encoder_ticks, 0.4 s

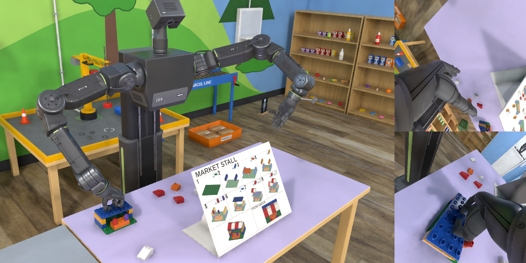R joints -16 83 -29 97 121 -49 -107, 273 -396 51, -3 -4 -100, 1 100 -4, 6, tips 15 27 88, 15 54 90, 5 37 55, -8 34 49, -18 32 47. L joints 122 50 -146 79 141 -81 120, 496 310 301, 2 -80 -60, 53 -50 69, 81, tips 13 10 103, 18 -89 104, 3 -90 105, -11 -90 102, -24 -88 86. Torso joints 773. Base. Camera 1355 -1004 865, -67 64 -37, 68 73 3
1867,2989,1717,3154,3424,1489,834,6,15,27,88,15,54,90,5,37,55,-8,34,49,-18,32,47,3438,2620,390,2950,3654,1129,3416,81,13,10,103,18,-89,104,3,-90,105,-11,-90,102,-24,-88,86,773,0,0,2048

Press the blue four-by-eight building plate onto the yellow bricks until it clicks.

1856,3007,1721,3160,3448,1493,821,8,15,26,88,15,55,90,5,37,55,-8,35,49,-17,32,47,3438,2620,390,2951,3654,1129,3416,81,13,10,103,18,-89,104,3,-89,105,-11,-90,102,-24,-88,86,773,0,0,2048
